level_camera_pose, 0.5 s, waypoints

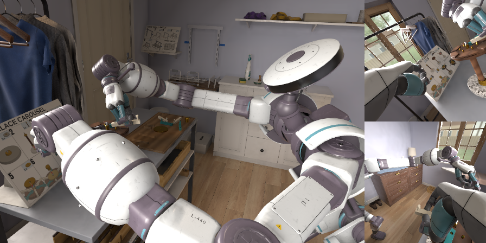R -176 385 909, 46 89 -7, -5 -5 -100, 2, tips 25 41 133, 27 71 136, 9 56 78. L -366 404 667, -24 94 24, 65 33 -68, 0, tips 45 -96 117, 40 -136 150, 7 -49 81. Base. Camera 1469, 1 37 93, 100 -4 0
R456596477546589493495495400002t500500500i500500500m500500500 L408601417476594524565533432000t500500500i500500500m500500500 B500500500

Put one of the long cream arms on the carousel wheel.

R456600477542591495496496400000t501505498i501494497
